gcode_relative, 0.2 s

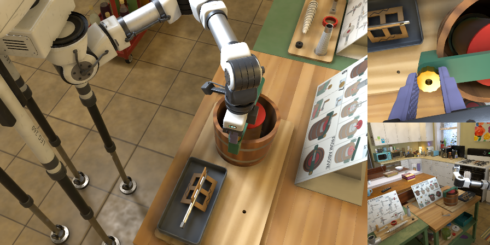R 688 -96 222, 0 -1 -100, 16 99 -1, 27. Camera 687 -621 987, -15 57 -81, 98 18 -5

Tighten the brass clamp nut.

G91 G1 X0.0 Y0.0 Z0.0 A0.2 B-0.1 C-24.0 S0.0
